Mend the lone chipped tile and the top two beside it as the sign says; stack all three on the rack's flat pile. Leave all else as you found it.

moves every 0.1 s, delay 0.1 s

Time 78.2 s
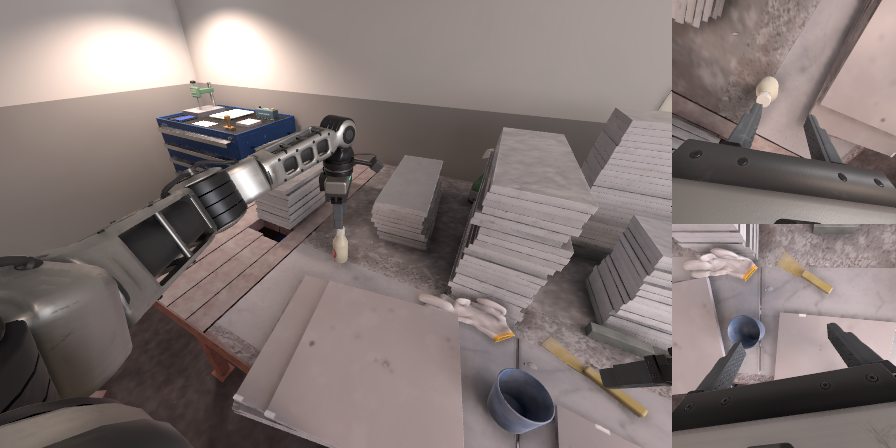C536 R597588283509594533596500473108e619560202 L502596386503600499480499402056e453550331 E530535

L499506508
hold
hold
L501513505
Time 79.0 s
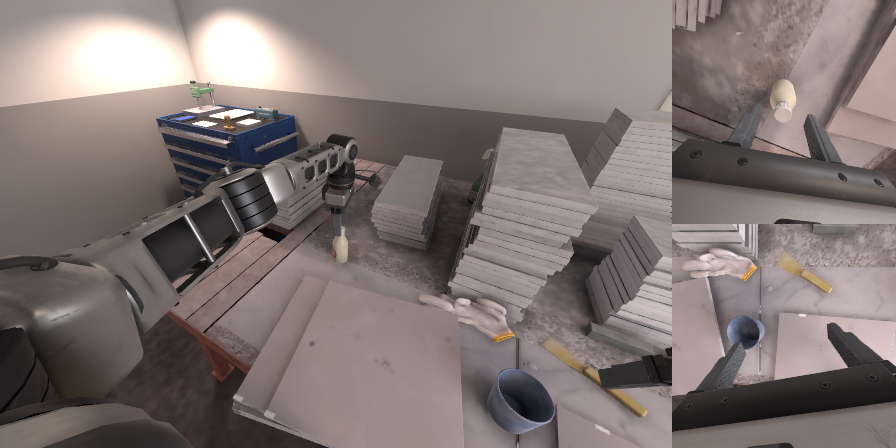C536 R597588283509594533596500473108e619560202 L502607392500600500473500404056e465549330 E530535

hold
hold
L500500500
L500500500500500500460
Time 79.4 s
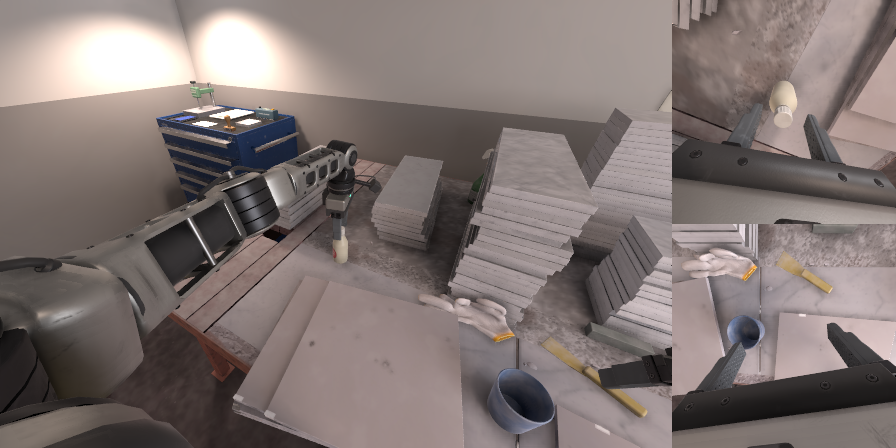C536 R597588283509594533596500473108e619560202 L502609392500600500473500404056e465551330 E530535

L500500500500500500460
L500500500500500500460
L500500500500500500478
hold
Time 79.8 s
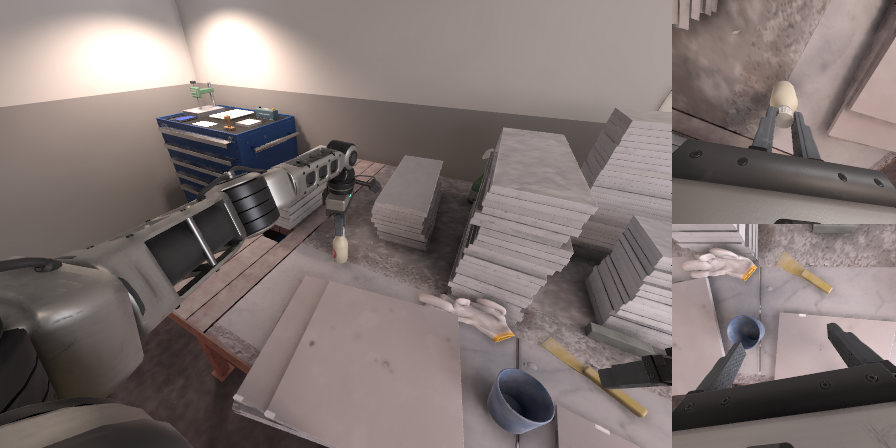C536 R597588283509594533596500473108e619560202 L502610392500600500473500404021e465551330 E530535

hold
E492502
E469510
E436520
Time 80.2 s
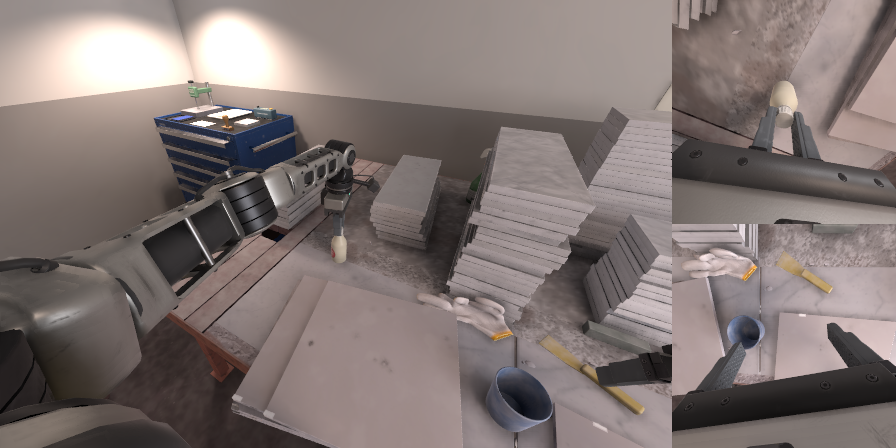C536 R596588285509594533597500474108e619560204 L499609392500600500475500403021e464550329 E529536

E403531
E378539
E367543
E373541
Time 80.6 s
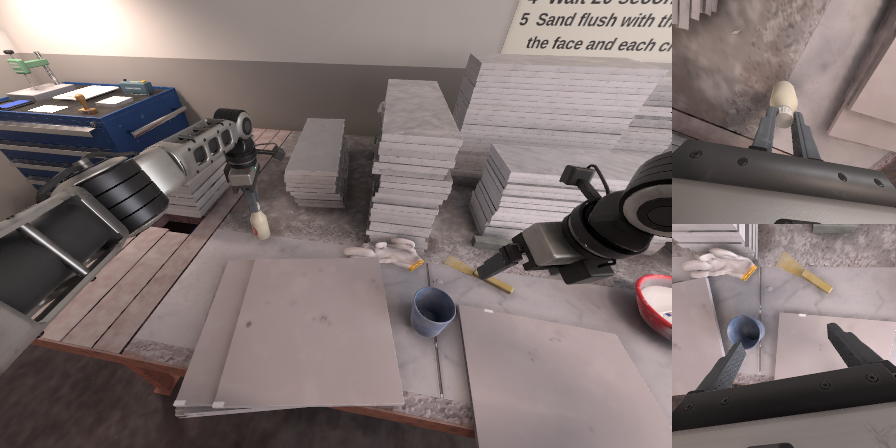C544 R566585320495594534599500515108e619557255 L434607380500600500516500401021e426548308 E506543

E394534
E428523
hold
hold
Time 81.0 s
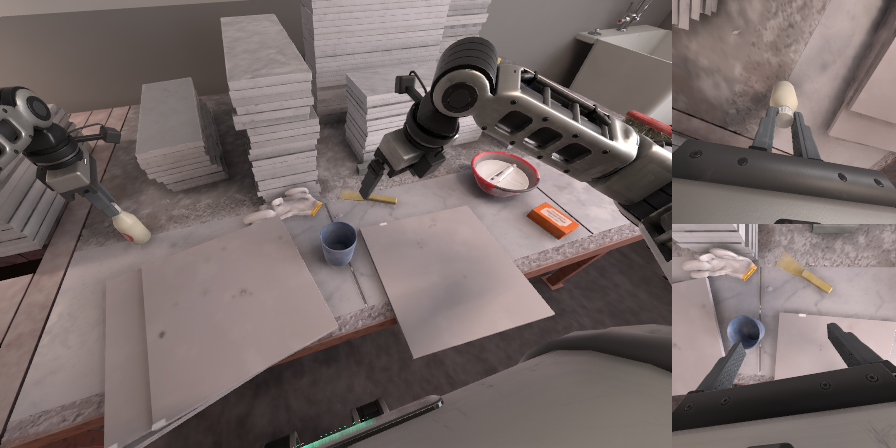C552 R521582341481594528583500555108e596554304 L376604340500600500556500417021e399545271 E481551

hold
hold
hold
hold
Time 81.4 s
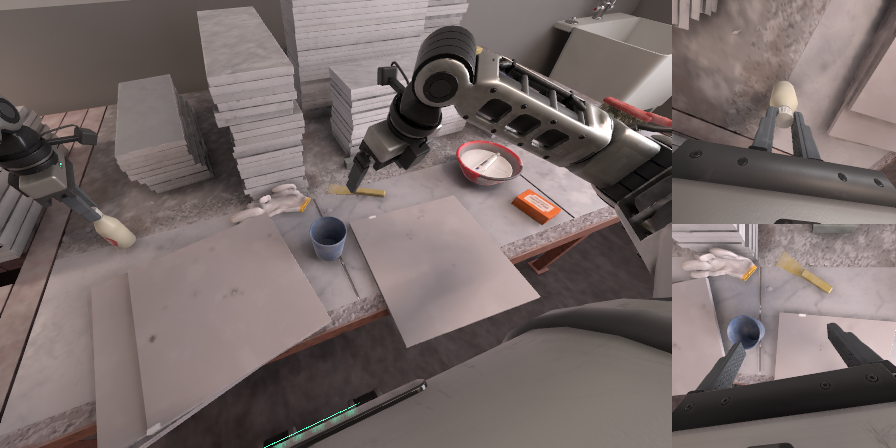C552 R517582342480594528581500558108e594554307 L373604336500600500558500419021e398545268 E479552

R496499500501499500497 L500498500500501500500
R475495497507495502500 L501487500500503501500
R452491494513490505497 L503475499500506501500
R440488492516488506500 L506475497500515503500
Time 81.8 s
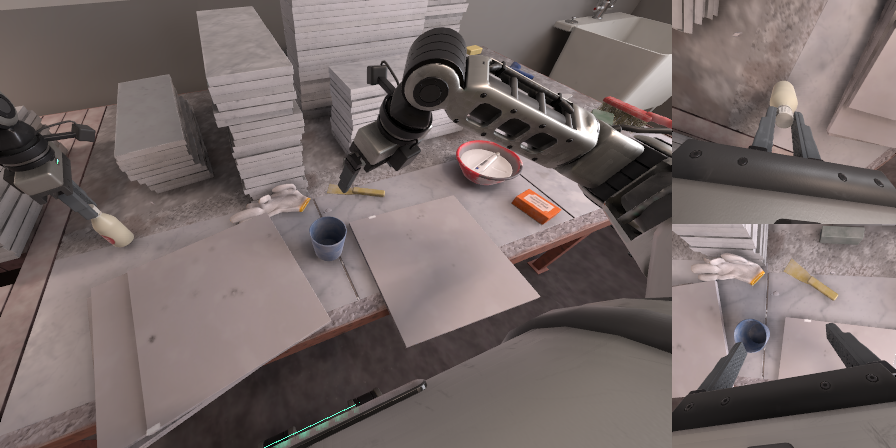C552 R510581341477591533578498562102e591555309 L373600336499600500556501417021e397544268 E479552

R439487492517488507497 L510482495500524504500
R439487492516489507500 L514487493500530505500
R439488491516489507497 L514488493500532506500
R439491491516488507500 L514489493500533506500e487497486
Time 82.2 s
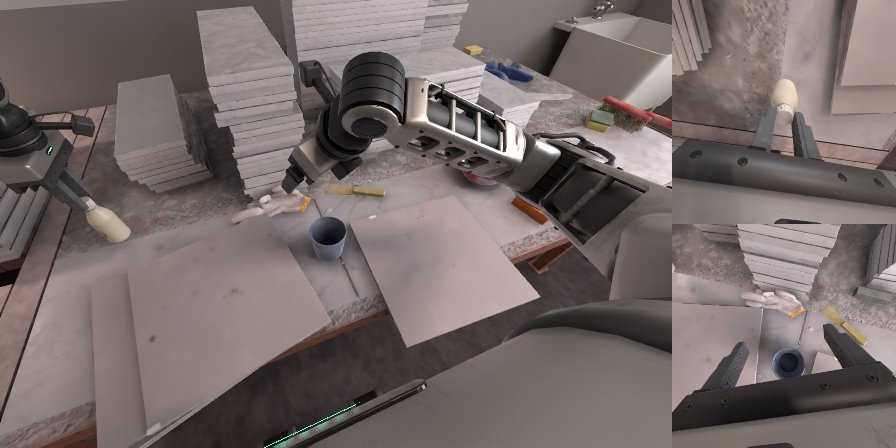C552 R484575338461579548567488573096e574561316 L378592334493600502522504403014e391543262 E479552

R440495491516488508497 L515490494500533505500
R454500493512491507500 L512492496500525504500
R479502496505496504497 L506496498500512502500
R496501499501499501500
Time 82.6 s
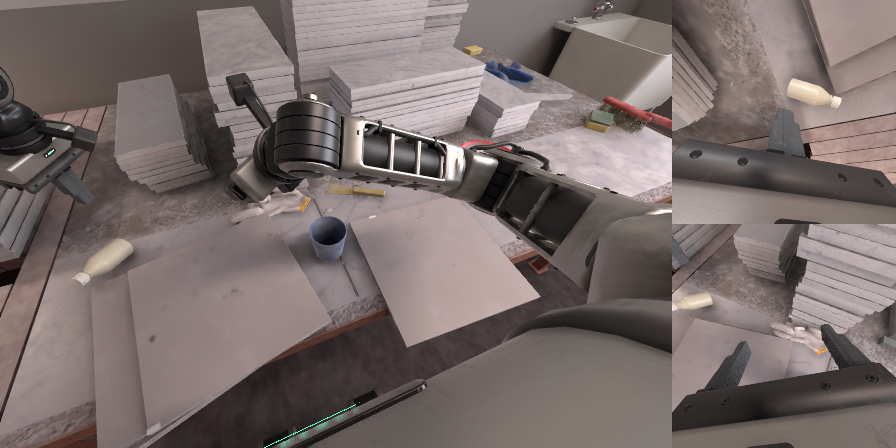C552 R462574334447564556558479579090e558565318 L383588331487599507481504402000e387542257 E479552

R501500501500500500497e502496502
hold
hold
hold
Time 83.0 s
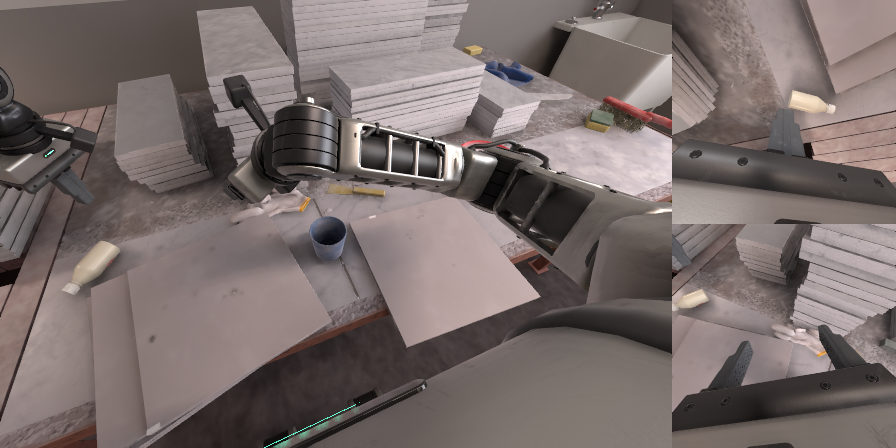C552 R462574334447564556558479579087e557564318 L383588331487599507480504402000e387542256 E479552

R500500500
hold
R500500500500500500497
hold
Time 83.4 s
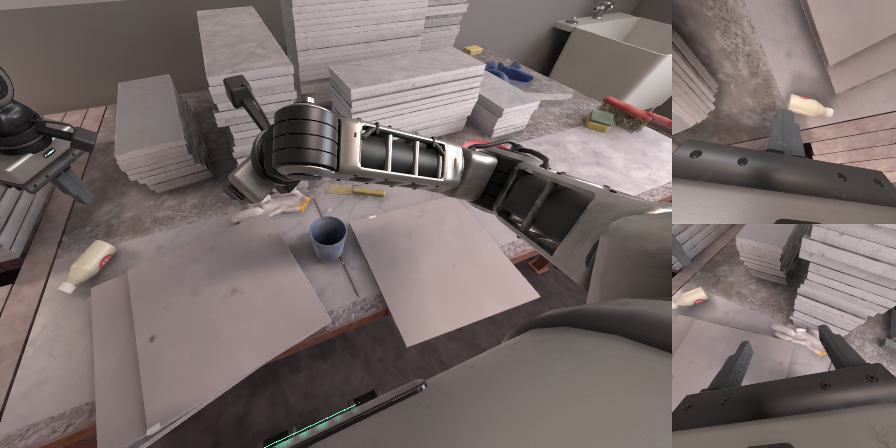C552 R462574334447564556558479579086e557564318 L383588331487599507481504402000e387542256 E479552

R500500500 L499501499500499499512
L497506496501490494500
L494512494502480488517
L492515493502475484500
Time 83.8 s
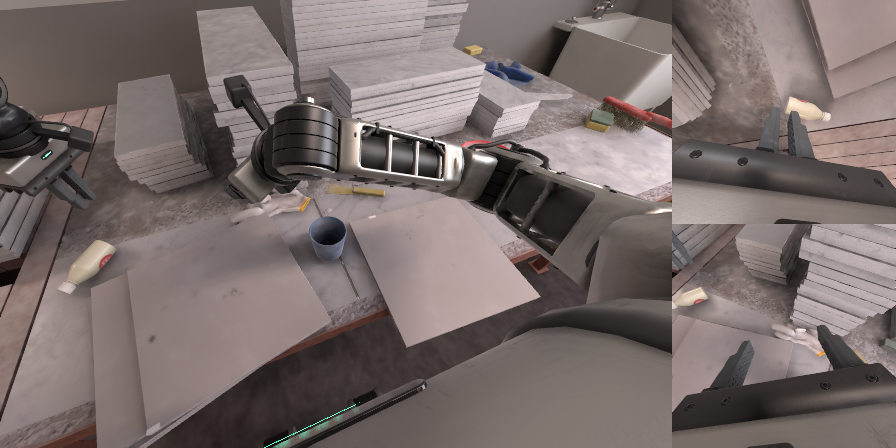C552 R462574334447564556558479579084e557564318 L382590330493599507491506401024e386543256 E479552

L491515493503474484512
L492515493503475485500
L492514493504475485512
L491514494505475485500
